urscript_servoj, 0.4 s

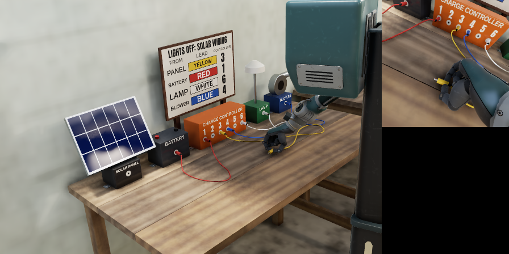R joints -16 54 -16 71 -67 17 144, 376 -436 4, 7 33 -94, 98 -21 0, 0, tips 18 36 105, 18 58 107, 6 45 63, -10 42 56, -22 42 51. Torso joints 899. Base. Camera -241 1016 770, 53 -76 -37, -83 -54 -8
servoj([-0.2814, 0.9356, -0.2756, 1.2324, -1.1707, 0.2977, 2.5098])
rq_move(255)
set_thumb([0.018, 0.036, 0.105])
set_index([0.018, 0.058, 0.107])
set_middle([0.006, 0.045, 0.063])
set_ring([-0.010, 0.042, 0.056])
set_little([-0.022, 0.042, 0.051])
set_torso([0.899])
set_base([0.000, 0.000, 0.0000])

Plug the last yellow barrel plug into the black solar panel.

servoj([-0.4027, 1.1743, -0.3213, 1.4584, -1.1349, 0.1664, 2.7184])
set_thumb([0.018, 0.038, 0.104])
set_index([0.019, 0.056, 0.106])
set_middle([0.006, 0.045, 0.064])
set_ring([-0.010, 0.042, 0.057])
set_little([-0.022, 0.042, 0.052])
set_base([0.000, 0.000, -0.0005])
